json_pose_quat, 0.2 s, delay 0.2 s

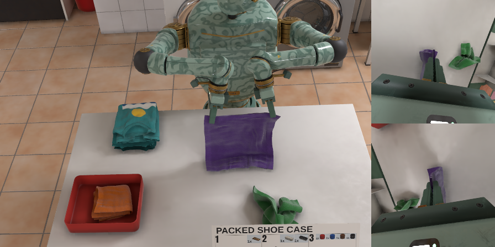R 537 -96 201, 28 -19 -94, -96 -8 -27, 3. L 529 128 212, 28 23 -93, 96 -5 27, 3. Base. Camera 1807 -70 1455, -71 -7 -71, -2 100 -8
{"right": {"position": [0.537, -0.096, 0.201], "rotation": [0.029, -0.713, 0.679, -0.170], "gripper": 0.003}, "left": {"position": [0.529, 0.128, 0.212], "rotation": [0.017, 0.701, 0.690, 0.181], "gripper": 0.003}, "base": [0.000, 0.000, 0.000]}

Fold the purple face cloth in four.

{"right": {"position": [0.505, -0.099, 0.174], "rotation": [0.027, -0.714, 0.679, -0.169]}, "left": {"position": [0.494, 0.129, 0.185], "rotation": [0.013, 0.701, 0.690, 0.180], "gripper": 0.000}}
